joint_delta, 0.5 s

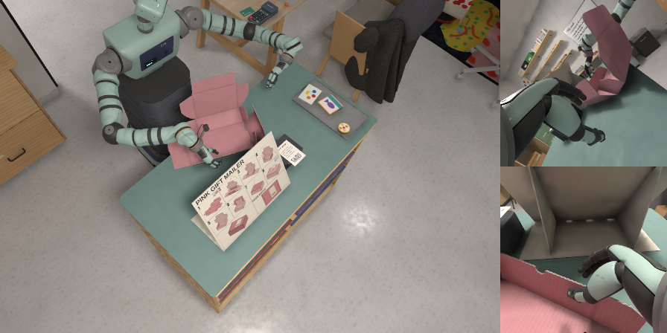R joints 77 51 -50 87 79 -73 113, 682 -118 894, 10 63 -77, 88 -41 -22, 29, tips 13 18 104, 17 60 105, 4 60 105. L joints 50 60 -4 75 148 -100 -31, 578 316 939, 13 -44 -89, -24 85 -46, 58, tips 12 -4 105, 18 -75 105, 4 -75 106. Torso joints 152. Base. Camera 1256 -579 2239, -30 35 -89, 70 72 5

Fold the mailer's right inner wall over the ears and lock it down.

R470496493525461517521483t500507500i500490500m500489500 L500500500500500500500501t500500500i500500500m500500500 B500500500
